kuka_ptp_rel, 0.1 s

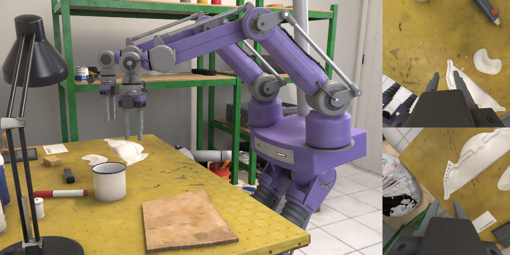R joints 21 39 102 3 82 -156, 551 -400 102, 0 0 -100, 70 71 0, 36. L joints -22 39 102 -3 82 69, 551 -54 101, 0 0 -100, 73 -68 0, 36. Torso joints 275. Camera 860 1038 384, -42 -88 -22, -90 43 0

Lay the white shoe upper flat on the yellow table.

R: PTP_REL {A1 0.11, A2 -2.15, A3 -0.96, A4 0.02, A5 0.03, A6 -0.11}
L: PTP_REL {A1 -0.18, A2 -2.19, A3 -0.95, A4 -0.03, A5 0.04, A6 0.18}
